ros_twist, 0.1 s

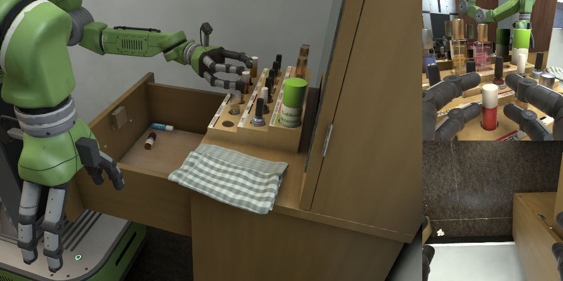R 455 -361 211, 0 0 -100, 0 100 0, 126, tips 19 -74 146, 18 74 147, -18 74 146, -18 -74 147. L 574 98 246, 87 -49 0, -49 -87 0, 24, tips 19 20 147, 18 -20 147, -18 -20 147, -18 20 147. Base. Camera 725 -613 564, -24 78 -57, 95 30 1

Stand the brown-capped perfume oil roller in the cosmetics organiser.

right_twist: {linear: {x: 0.000, y: 0.000, z: 0.000}, angular: {x: 0.00, y: 0.00, z: 0.00}}
right_gripper: {position: 0.126}
right_thumb: {thumb_x: 0.000, thumb_y: 0.000, thumb_z: 0.000}
right_index: {index_x: 0.000, index_y: 0.000, index_z: 0.000}
right_middle: {middle_x: 0.000, middle_y: 0.000, middle_z: 0.000}
right_ring: {ring_x: 0.000, ring_y: 0.000, ring_z: 0.000}
left_twist: {linear: {x: -0.137, y: -0.137, z: 0.035}, angular: {x: 0.34, y: 0.10, z: 0.13}}
left_gripper: {position: 0.023}
left_thumb: {thumb_x: 0.000, thumb_y: 0.000, thumb_z: 0.000}
left_index: {index_x: 0.000, index_y: 0.000, index_z: 0.000}
left_middle: {middle_x: 0.000, middle_y: 0.000, middle_z: 0.000}
left_ring: {ring_x: 0.000, ring_y: 0.000, ring_z: 0.000}
cmd_vel: {linear: {x: 0.000, y: 0.000}, angular: {z: 0.00}}
